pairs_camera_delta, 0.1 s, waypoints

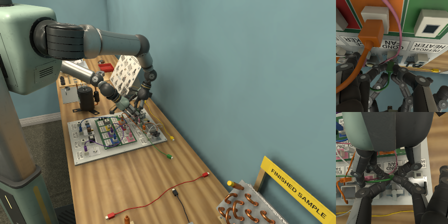R -195 -12 1383, -40 88 25, -43 -42 80, 3, tips 0 -12 144, 23 101 130, 0 9 145, -23 101 130. L -207 8 1392, 57 56 60, -39 -46 80, 8, tips 0 10 141, 23 -78 145, 0 -16 146, -23 -78 145. Base. Camera 807, 5 -85 -53

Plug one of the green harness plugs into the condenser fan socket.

R: position x=+0 y=+4 z=+3 rotation rx=+0.3 ry=-0.1 rz=+0.2 grip=-3 thumb thumb_x=+0 thumb_y=+15 thumb_z=-7 index index_x=+0 index_y=-2 index_z=+2 middle middle_x=+0 middle_y=-23 middle_z=-12 ring ring_x=+0 ring_y=-2 ring_z=+2 | L: position x=-2 y=+5 z=+4 rotation rx=-0.4 ry=+0.1 rz=-0.3 grip=-8 thumb thumb_x=+0 thumb_y=-34 thumb_z=-26 index index_x=+0 index_y=+0 index_z=+0 middle middle_x=+0 middle_y=+57 middle_z=-54 ring ring_x=+0 ring_y=+1 ring_z=+1 | base forward=+0 left=-1 turn_left=+0.0
